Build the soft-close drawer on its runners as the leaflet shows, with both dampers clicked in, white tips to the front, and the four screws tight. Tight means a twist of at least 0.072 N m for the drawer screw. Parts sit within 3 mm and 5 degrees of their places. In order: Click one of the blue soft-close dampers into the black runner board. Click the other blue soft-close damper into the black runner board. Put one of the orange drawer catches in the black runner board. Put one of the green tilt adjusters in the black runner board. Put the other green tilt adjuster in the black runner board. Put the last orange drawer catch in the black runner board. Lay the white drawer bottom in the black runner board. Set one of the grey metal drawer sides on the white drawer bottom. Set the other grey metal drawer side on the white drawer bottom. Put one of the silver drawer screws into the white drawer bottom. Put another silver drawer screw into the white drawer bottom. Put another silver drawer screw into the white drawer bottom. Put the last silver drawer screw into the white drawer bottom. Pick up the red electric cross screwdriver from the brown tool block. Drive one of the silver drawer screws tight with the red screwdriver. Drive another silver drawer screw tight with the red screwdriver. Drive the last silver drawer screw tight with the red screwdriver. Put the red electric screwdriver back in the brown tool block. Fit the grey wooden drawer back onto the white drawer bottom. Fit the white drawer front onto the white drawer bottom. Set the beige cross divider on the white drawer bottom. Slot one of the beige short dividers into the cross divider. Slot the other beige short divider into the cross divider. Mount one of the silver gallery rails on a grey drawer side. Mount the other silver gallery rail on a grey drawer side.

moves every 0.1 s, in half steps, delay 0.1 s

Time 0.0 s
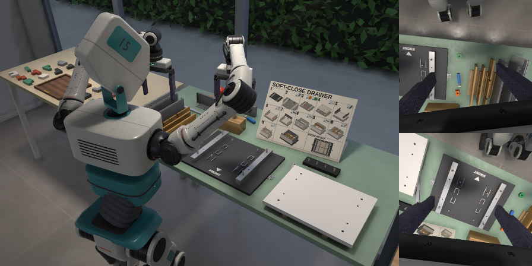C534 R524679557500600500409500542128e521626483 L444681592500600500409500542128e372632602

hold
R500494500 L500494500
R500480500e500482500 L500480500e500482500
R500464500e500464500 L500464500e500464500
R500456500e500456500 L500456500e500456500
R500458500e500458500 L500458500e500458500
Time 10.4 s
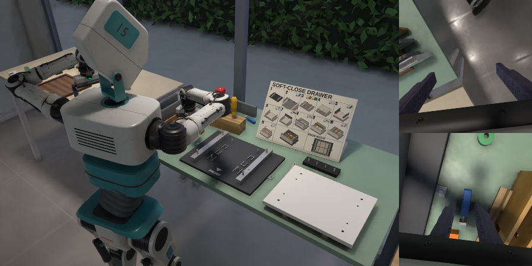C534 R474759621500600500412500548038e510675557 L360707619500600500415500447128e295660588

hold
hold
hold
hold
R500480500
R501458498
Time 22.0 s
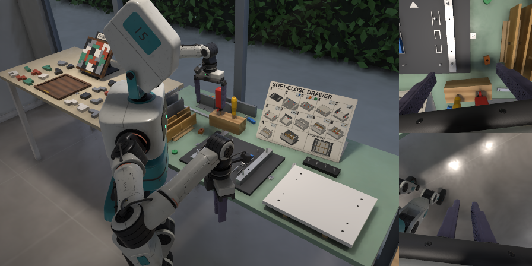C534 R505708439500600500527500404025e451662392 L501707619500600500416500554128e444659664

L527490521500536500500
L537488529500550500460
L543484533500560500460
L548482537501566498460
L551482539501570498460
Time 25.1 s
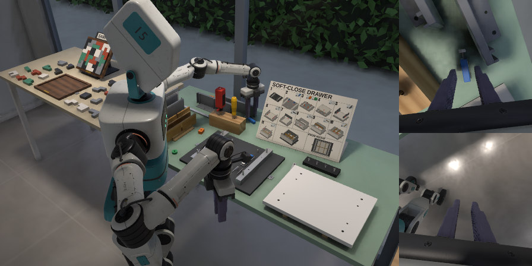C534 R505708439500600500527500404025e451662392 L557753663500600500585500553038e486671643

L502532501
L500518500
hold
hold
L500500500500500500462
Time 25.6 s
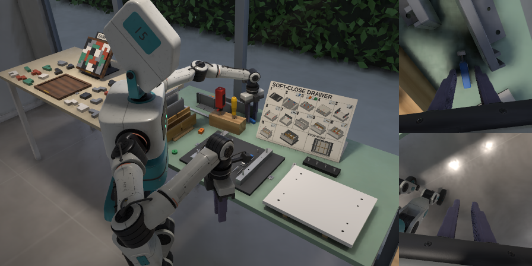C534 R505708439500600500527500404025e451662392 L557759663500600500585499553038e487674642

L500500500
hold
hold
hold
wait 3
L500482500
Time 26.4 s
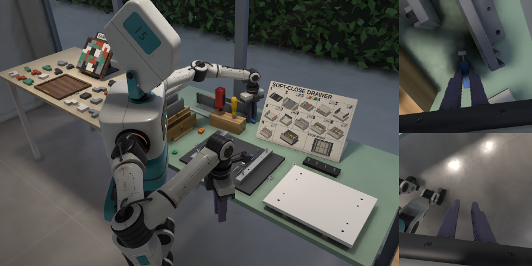C534 R505708439500600500527500404025e451662392 L557759663500600500585500553015e487674642

L498458499
L493432496
L487412495
L486398492e477450519
L486394492e484450511
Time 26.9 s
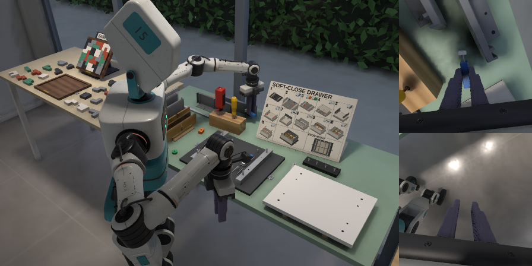C534 R505708439500600500527500404025e451662392 L556745662501600501585499553015e483667646

L486394492e487452506
L486394492e487454502
L486392492
L486394492
L488394493
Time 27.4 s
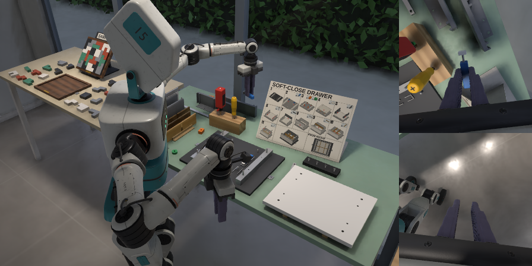C534 R505708439500600500527500404025e451662392 L552715660501600500585499553015e478654649

L488394493
L486394489499498502500
L482400483499492502500e502452478
L478428471500478500500
L474466457502464501500
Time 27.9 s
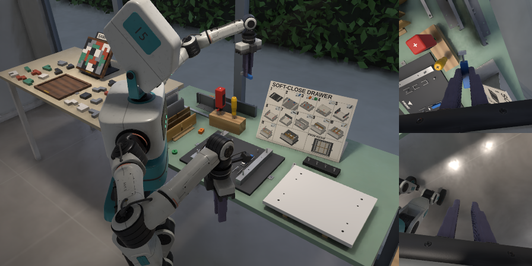C534 R505708439500600500527500404025e451662392 L548686657501600500583500555015e478643644

L473518447499452502500
L475558441497444501500
L475578436497440501500
L474584434497438501500e473528526
L472586433497438501500e476522521
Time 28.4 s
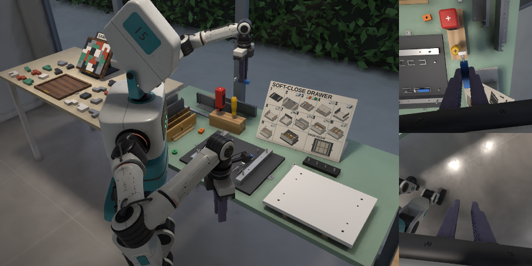C534 R505708439500600500527500404025e451662392 L541692642501600501550499587015e470646651

L472584433497438501500
L468582432497440501500
L463578432497444501500
L459574432497446501500
L457574431497446501500
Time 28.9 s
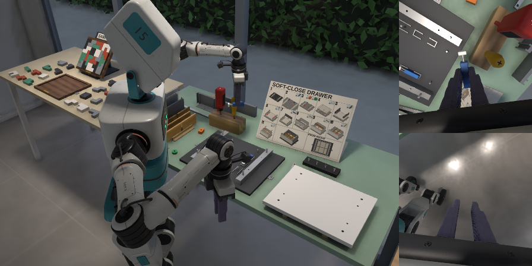C534 R505708439500600500527500404025e451662392 L533714624500600501495499600015e465652656

L457574431498444499500
L457574431498444499500e508508498
L456572432497446501500
L460572434497448501500
L464570439497452501500
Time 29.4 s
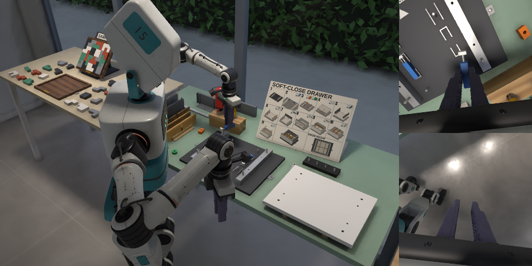C534 R505708439500600500527500404025e451662392 L521734605500600501446499584015e467655656

L469566449500460500500
L479554469500474500500
L489540484498486499500
L496520495
L498506499
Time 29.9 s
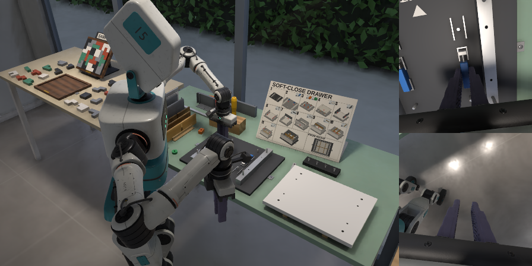C534 R505708439500600500527500404025e451662392 L514751594500600500423500563015e474660652

Le502492497
hold
hold
hold
L500504500
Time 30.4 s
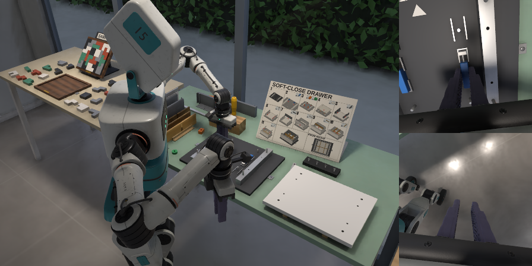C534 R505708439500600500527500404025e451662392 L514752594500600500422500563015e474659652

L501510498
L503512499
L502510501
L499510502
L500512500
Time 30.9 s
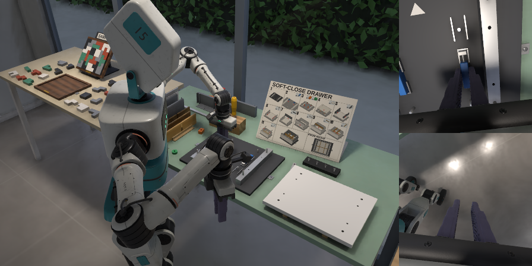C534 R505708439500600500527500404025e451662392 L514754594500600500422500563015e475660652

L500512500
L500508500
hold
hold
L500506500499500502514
L500504500499500502510
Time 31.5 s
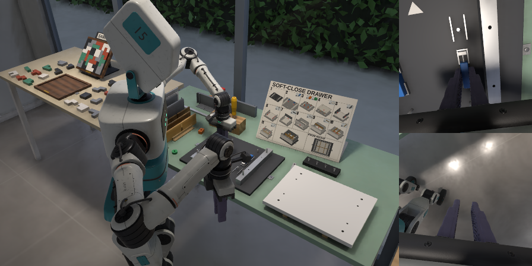C534 R505708439501600500527500404025e451662392 L514755594500600500422500563015e475661652

hold
hold
hold
hold
hold
hold
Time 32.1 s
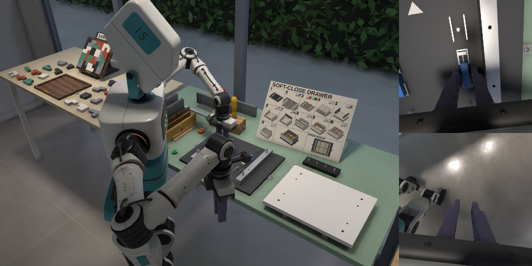C534 R505708439500600500527500404025e451662392 L514756594500600500422500563025e475661652

L501500498500500500500
hold
L500500500
hold
L500496500
L500482500
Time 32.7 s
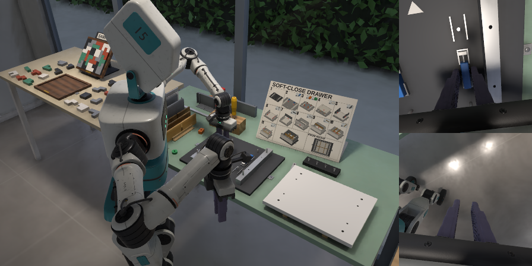C534 R505708439500600500527500404025e451662392 L514756594500600500422500563025e475661652

L498468503500500500519
L486456524500498500500
L473452547500494500500
L460466567500490500500
L452486581502490501500
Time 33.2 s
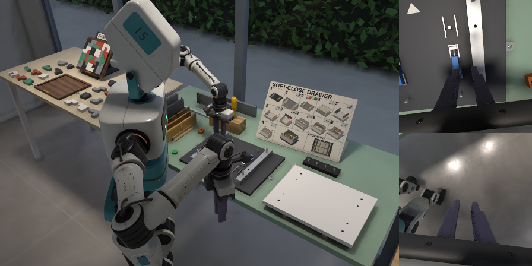C534 R505708439500600500527500404025e451662392 L510746601500600499421501561037e467659656

L448498588502490501500
L448504588502488501500
L450506589502488501500
L451508587502490501500
L454514582502490501500
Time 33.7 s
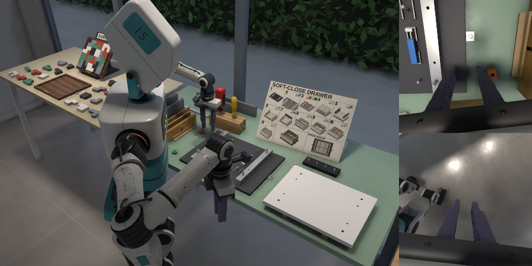C534 R505708439500600500527500404025e451662392 L496746624500600499415501552044e436669665

L457520572502490501500e417540491
L471524550
L486524524502498501500
L494516510502498501500
hold
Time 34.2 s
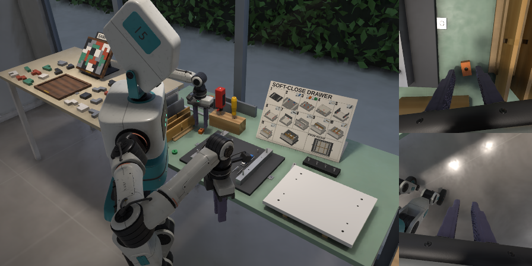C534 R505708439500600500527500404025e450662392 L488751638500600500412500547044e418677664

hold
hold
L500516500
L500534500
L500540500e512488503
L502534501500500500500e514484504
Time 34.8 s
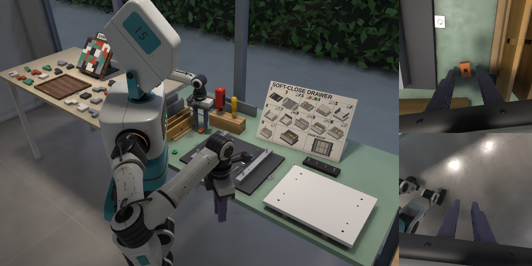C534 R505708439500600500527500404025e451662392 L488755638500600500412500547044e418676664

L500520500e506494501
hold
hold
L500500500500500500460
L502500501500500500460
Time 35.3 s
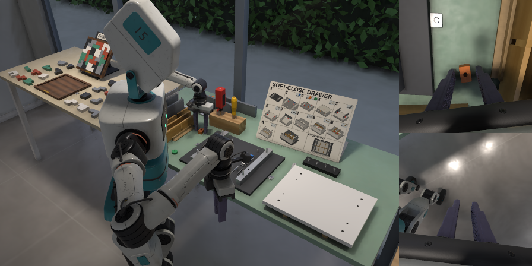C534 R505708439500600500527500404025e451662392 L488760638500600500412500547044e420675664

L502500501500500500460
hold
L500498500500500500477
hold
hold
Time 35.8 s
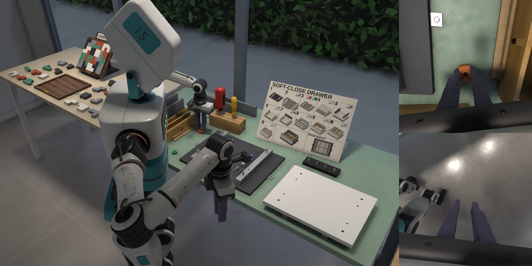C534 R505708439500600500527500404025e451662392 L488760639500600500411500547021e420675664

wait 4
L500482500
L501464494
L506450471500502500500
L509444445500506500500
L514452420499508502500
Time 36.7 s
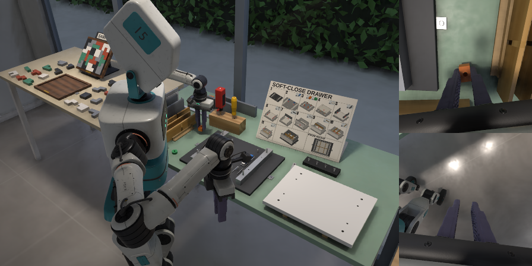C534 R505708439500600500527500404025e451662392 L489753636500600500412500547021e420675664

L521466406499508502500
L522478399500508500500
L521482398498510499500
L520484396497510501500
L520484396497510501500e617454467
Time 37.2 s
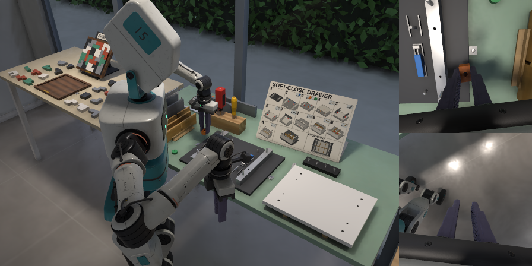C534 R505708439500600500527499404025e451662392 L494743611500600501416500554021e443667665

L522488397498510499500e614452456
L522496399498510499500
L520516407497508501500
L517534424497506501500
L510540455
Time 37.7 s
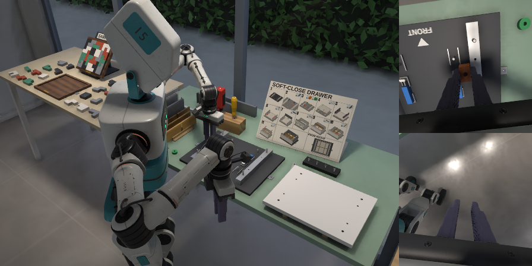C534 R505708439500600500527499404025e451662392 L499742583499600501421499562021e475657651

L506536482497502498500
L502522497
hold
hold
hold
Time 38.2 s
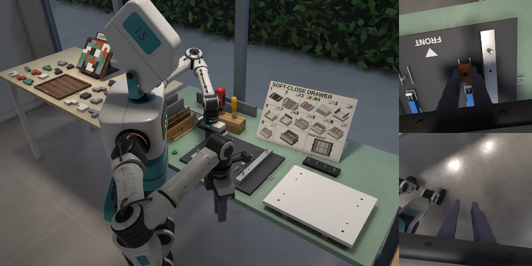C534 R505708439500600500527500404025e451662392 L501750577500600499422500563021e482660646

L500502500
L502506501
L502510501503500499500
L500512500
L500512500
L500512500
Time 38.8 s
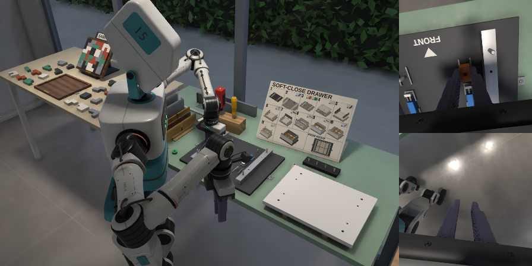C534 R505708439500600500527500404025e451662392 L501752577500600501422500563021e483660646

L500512500
L500510500
L500510500
L500512500
L500512500
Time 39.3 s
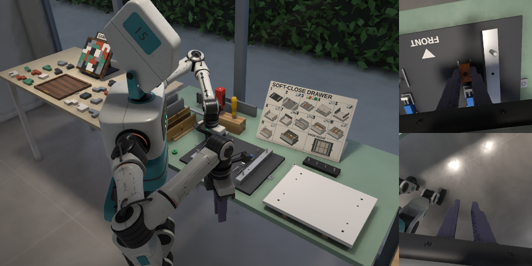C534 R505708439500600500527500404025e451662392 L501755577500600501422500563021e483662645

L500508500
hold
hold
L500500500500500500515
L500500500500500500510
hold
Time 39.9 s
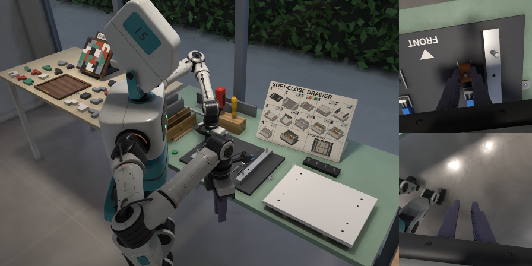C534 R505708439500600500527500404025e451662392 L501756577500600501422500563021e484663645

hold
hold
hold
hold
hold
L500484500e497486501
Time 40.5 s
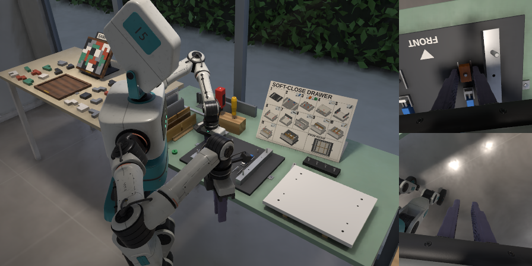C534 R505708439500600500527500404025e451662392 L501756577500600501422500563031e484663645

L499464502500500500519e490476508
L494442503499504502500e482470510
L484430504497508505500
L467436508496518511500
L451450515494530518500
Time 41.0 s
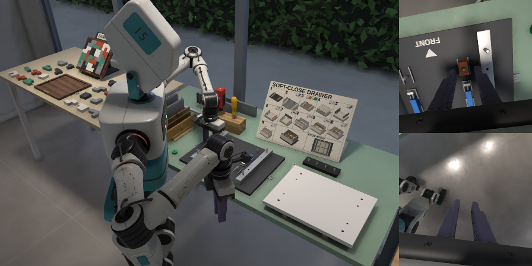C534 R505708439500600500527500404025e451663392 L499745578499600499424500565049e480657648

L434472521491540523500
L422490526491548527500
L413498530490554529500
L411498533489556531500e471514518
L410498535491556532500e476510516
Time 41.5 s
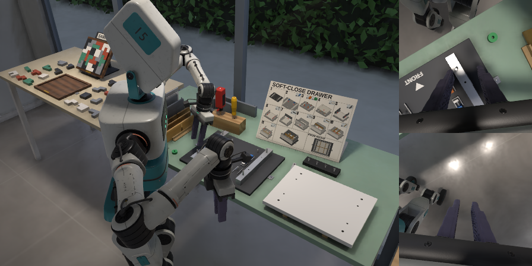C534 R505708439500600500527500404025e451663392 L480737584477597496456493590050e469659655

L410500535491554532500e485512510
L418508533491550527500
L430522528491544523500
L448544521494532518500
L469560514497522512500
